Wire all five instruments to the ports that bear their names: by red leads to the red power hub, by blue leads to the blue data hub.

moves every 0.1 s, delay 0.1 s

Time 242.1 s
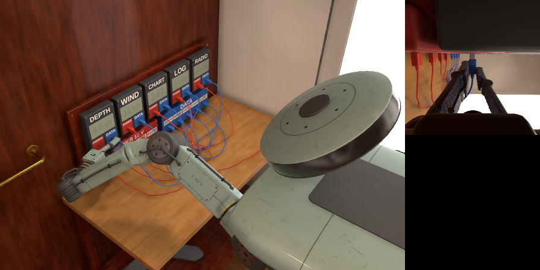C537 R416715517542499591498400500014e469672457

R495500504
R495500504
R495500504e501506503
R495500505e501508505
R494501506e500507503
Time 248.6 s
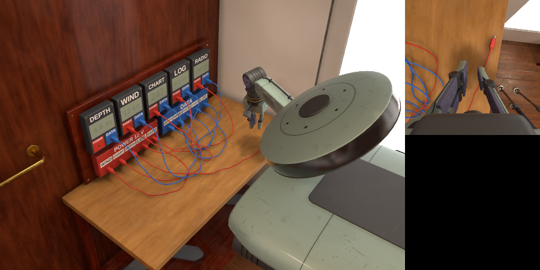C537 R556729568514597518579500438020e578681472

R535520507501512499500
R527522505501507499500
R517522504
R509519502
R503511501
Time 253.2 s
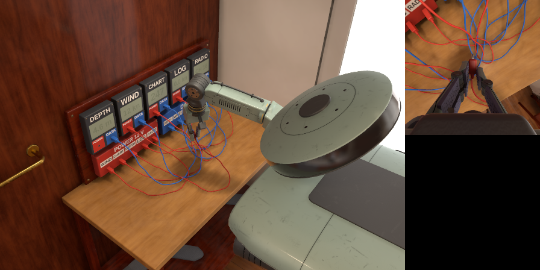C537 R481716534491597523593500538014e563673478

R452483478499478500500e471495509
R451483478500478500500e469496508
R452483478500479501500e468496507
R452483477500481501500e466495506
R452484478500484500500e463494504
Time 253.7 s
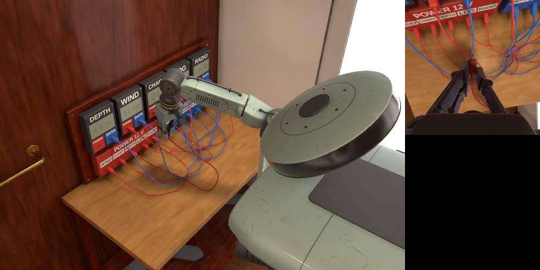C537 R456707523483597517571500570014e547670481

R451486478500490500500e460492502
R451491478500495501500e460492500
R451499478
R452507478
R458514482
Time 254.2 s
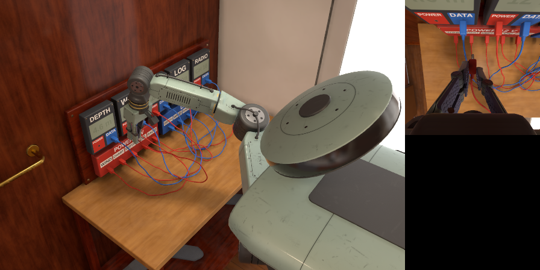C537 R430703511481597514561500579014e525668482

R463518485
R470518490e475505498
R475514495
R482507500
R487503504
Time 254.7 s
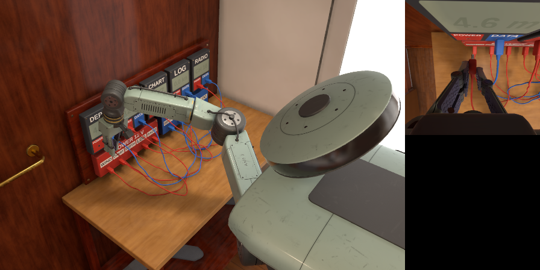C537 R413711505481597514561501579014e511671481

hold
R498500502
hold
hold
hold
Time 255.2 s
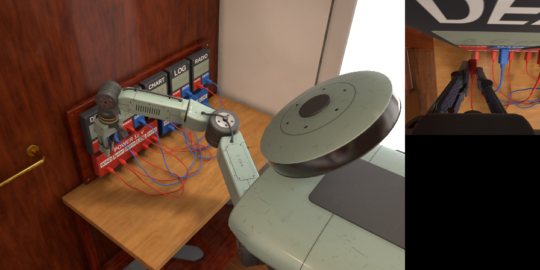C537 R411711506480597514561501579014e510671480

hold
hold
R498500501
R496500502501500499500
R495500503
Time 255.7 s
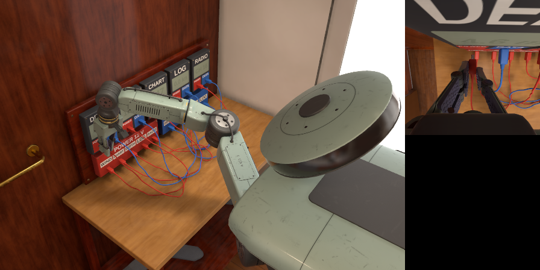C537 R410711507481597514561501579014e508671480

R496500503
R497500503
R496500503
R496500503
R496500503
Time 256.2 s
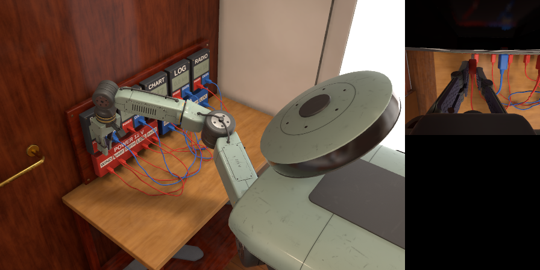C537 R408711508481597515561499579014e505671479

R496500503
R495500504
R495500504
R494500505
R493500506
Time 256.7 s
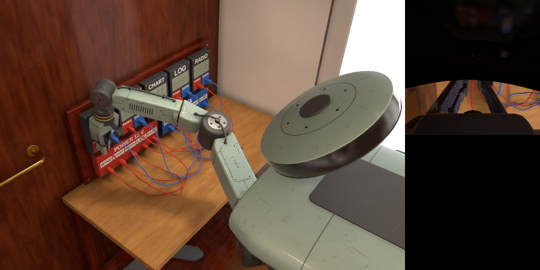C537 R407711509482597514561499579014e503672479

R493500505
R493500506
R492500507
R499501501501500501500
hold
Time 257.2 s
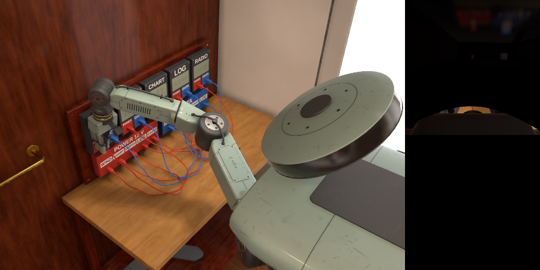C537 R406711509484598514562499579014e502672478

hold
hold
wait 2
R500501500500500500500
hold
hold
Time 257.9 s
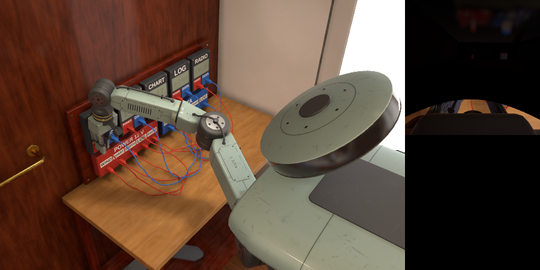C537 R406711509483597515562499579014e502672478

hold
R500501500500500500512
hold
hold
hold
R500497500
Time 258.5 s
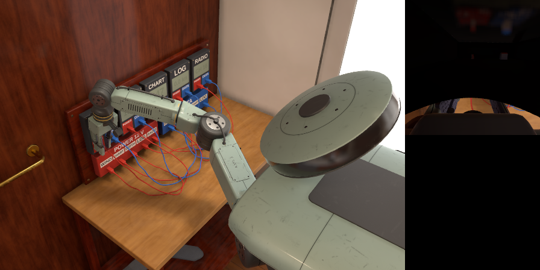C537 R407711509483597515562499579026e503672479

R502488499500499501500
R506482496
R517484487501500501500
R526491478e534492507
R535495473e542492507
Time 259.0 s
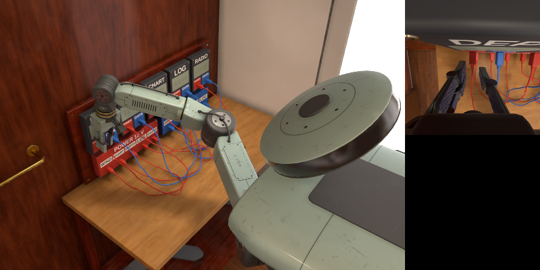C537 R413705504481597516561499579026e511669480

R539497470499500500500e543493506
R540496469e542494503
R539492469e539493501
R537489470e534492498
R534488472e530493497
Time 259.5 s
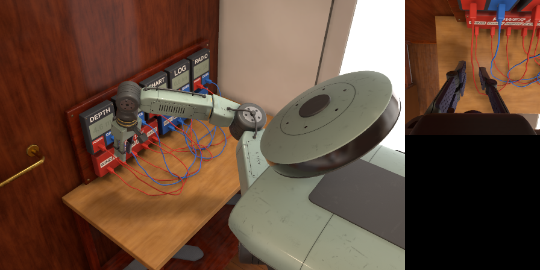C537 R433701488480597516561500579026e533665481

R528489478e524494496
R523490481
R519492485
R515493488
R508496494
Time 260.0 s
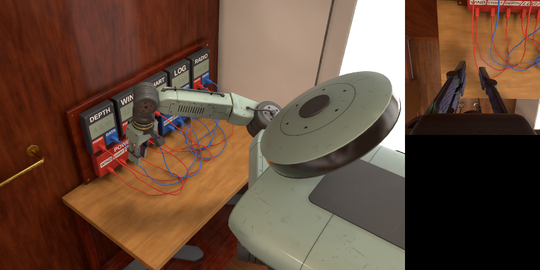C537 R445696479481597515561500579026e543663479

R503499498
hold
hold
hold
B501497500
B502492500
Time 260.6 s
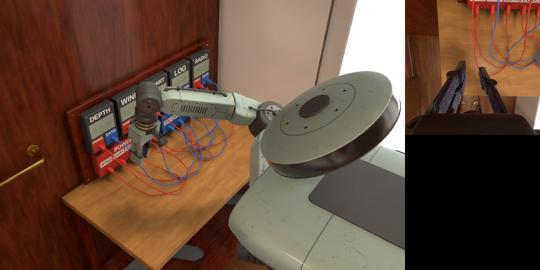C537 R446696479481597515561500579026e543663480

B503486500
B504481500
B505476500
B506471500
B507467500
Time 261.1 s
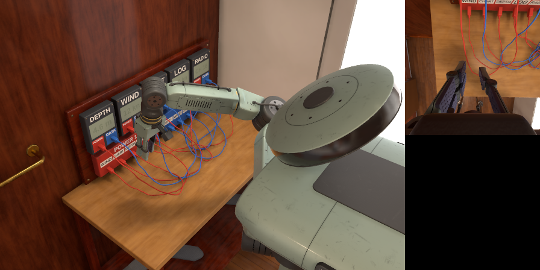C537 R451696488481597515561500579026e548663490

B508464500
B509461500
B509459499
B509457499
B509457500
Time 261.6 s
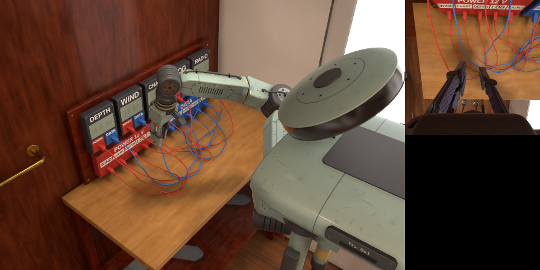C537 R460696508481597515561500579026e558663509

B509457500
B509458500
B509459500
B508462500
B508465500
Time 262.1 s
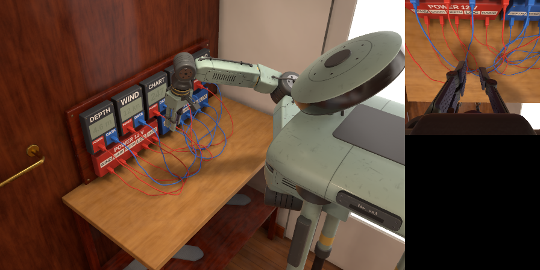C537 R470696528481597515561500579026e568663529

B507468500
B506473499
B505477499
B504483500
B502488500
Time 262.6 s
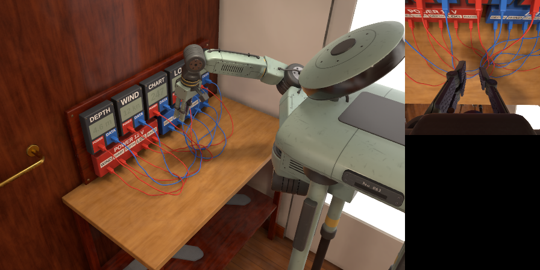C537 R477696541481597515561500579026e575663542

B501493500
hold
hold
hold
R504499510500500500497
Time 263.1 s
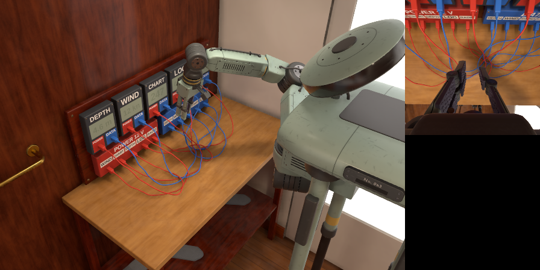C537 R478696542481597515561500579026e575663543

R508499522
R512501533
R514502539e513508501
R516502545e513507500
R517502548e511507500
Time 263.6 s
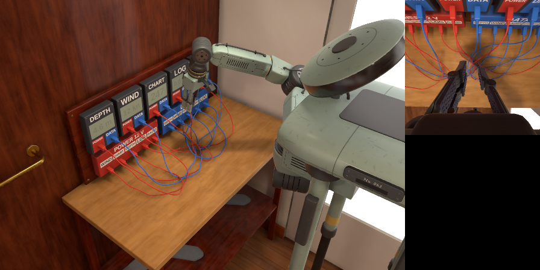C537 R484696560481597515561500579023e581667544

R517502548e508508501
R518502550e505508502
R518502549501501500500e502506502
R518502549e500505502
R518502549e497504502
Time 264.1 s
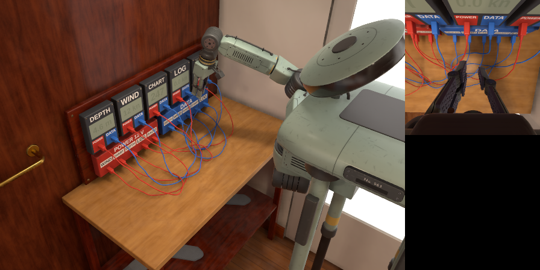C537 R493697586481597515562500579023e583671545

R518502549e493503503
R517502549e490503503
R516501548501501500500e487503503
R516502546e484501503
R515503543e482501503
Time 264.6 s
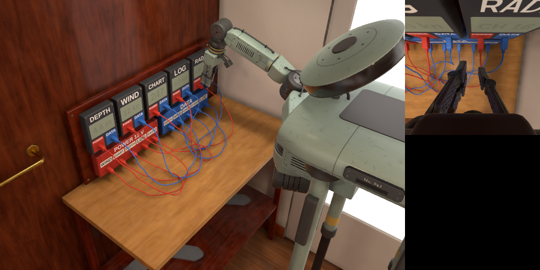C537 R503699612481597514562501578023e577672546

R512504537e481502503
R510506531e481500503
R507507523
R504508515
R502506508
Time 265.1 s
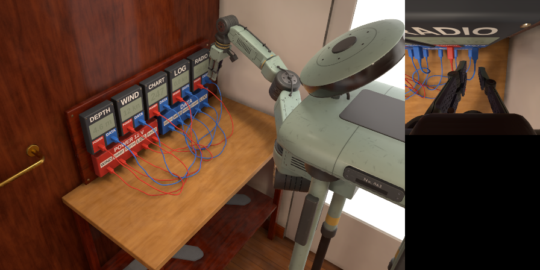C537 R508702626481597515562500578023e568673547

hold
hold
hold
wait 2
R499499500
hold
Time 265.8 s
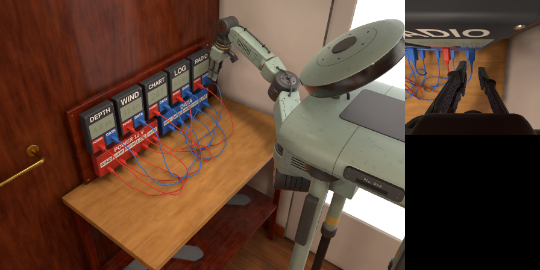C537 R508703627481597515563500578023e568674548

R500499500
hold
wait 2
R496505503
R492511506
R490515506
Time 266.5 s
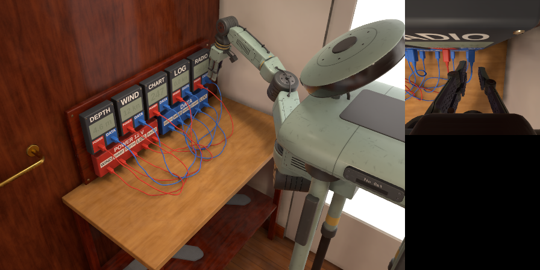C537 R506705628481597515562500578023e566674548

R492516506
R494514504
R496511503
R498506502
hold
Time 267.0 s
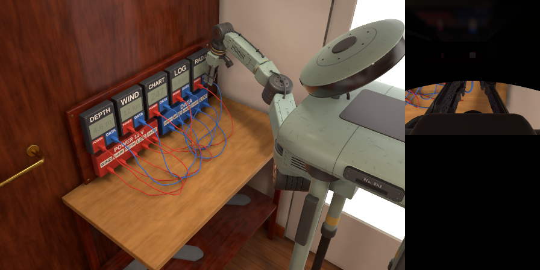C537 R504711630481597515563500578023e563678549

hold
hold
R500500500500500500477
hold
hold
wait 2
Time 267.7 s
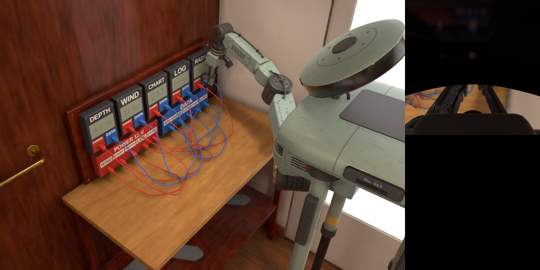C537 R503711630481597515563500578015e563678549

hold
hold
hold
hold
hold
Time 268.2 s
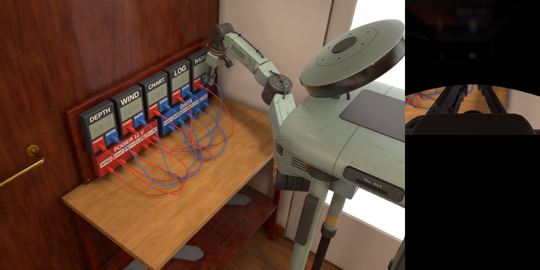C537 R503711630481597515562500578014e563678549

R499500501
R498500502
R496500503
R495500504
R494500505
R492500506
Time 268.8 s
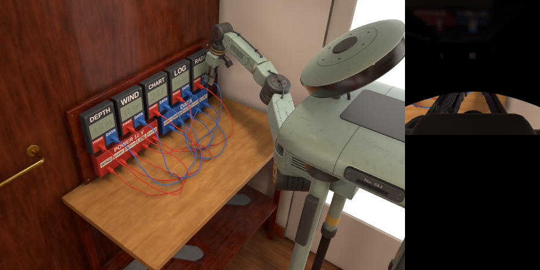C537 R503711630482597514562500578014e559677549

R491501508
R490501508
R490501509
R499502501501500501500
hold
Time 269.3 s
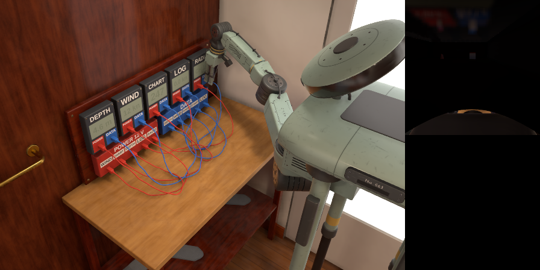C537 R503711631483598513562501578014e558677548

hold
hold
hold
hold
R500501500500500500500
hold
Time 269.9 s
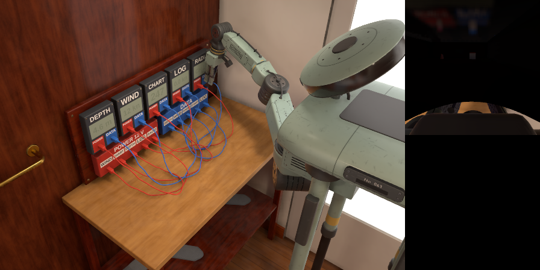C537 R503711631482597514562500578014e559677549

hold
hold
R500501500500500500512
hold
hold
hold
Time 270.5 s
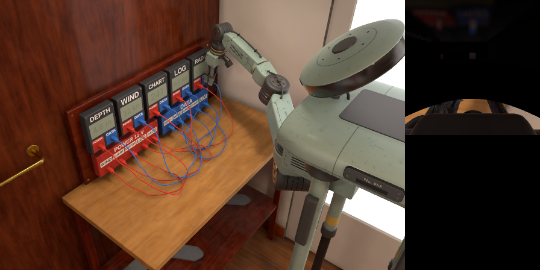C537 R503711631482597514562501578025e560678549

R501495500
R502486498501500501500
R508481494
R520486485
R530493477
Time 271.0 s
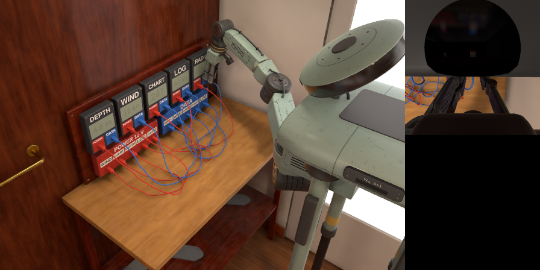C537 R506706629481597515562500578026e567676548

R536498471e562504492
R538498468500500500500e560502488
R540495468e555503485
R539492468e547501484
R536490471e540499483
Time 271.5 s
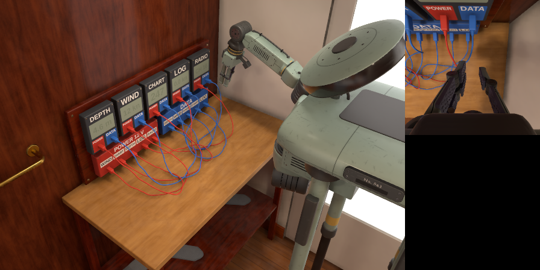C537 R525703613481597516563499578026e597677542

R531489474e533500484
R527489478e526499486
R522491482e520498488
R518493486e515497490
R513495490
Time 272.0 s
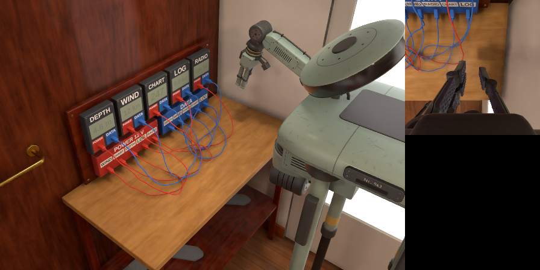C537 R540698601481597516563499578026e611677534

R507497495499500500500
R501499498
hold
hold
hold
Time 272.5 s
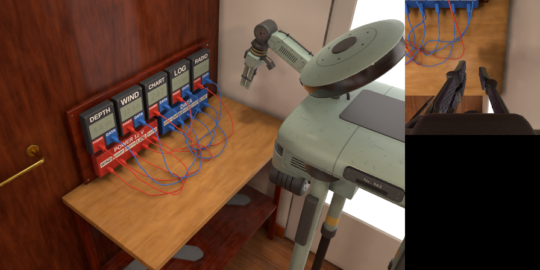C537 R542697599481597515563500578026e612677534

hold
hold
hold
hold
hold
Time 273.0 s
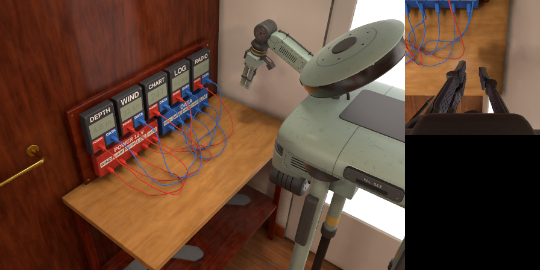C537 R542697599481597515563500578026e612676534

hold
hold
hold
hold
hold
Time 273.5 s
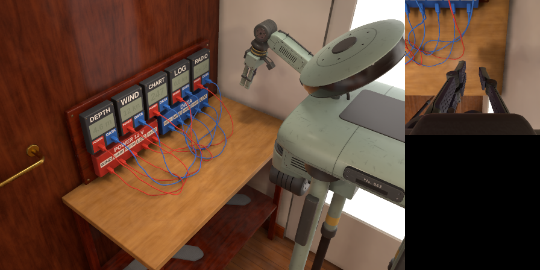C537 R542697599481597515563500578026e612676534

done
